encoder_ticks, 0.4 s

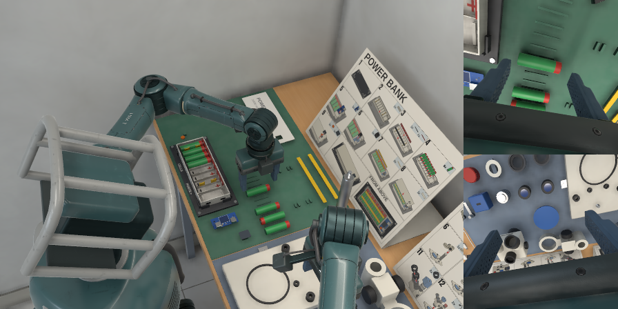R joints 141 42 -109 104 -51 98 -122, 376 -178 270, 0 0 -100, 0 100 0, 110. L joints 84 55 -79 108 88 -97 -36, 440 249 51, 0 0 -100, 100 2 0, 76. Torso joints 247. Base. Camera 85 -511 1125, 23 61 -76, 93 -36 -1
3651,2525,808,3231,1472,3161,665,110,3004,2678,1148,3281,3053,947,1634,76,247,0,0,2048

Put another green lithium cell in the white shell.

3651,2525,808,3231,1472,3161,665,110,2972,2680,1135,3285,3024,979,1625,76,247,0,0,2048
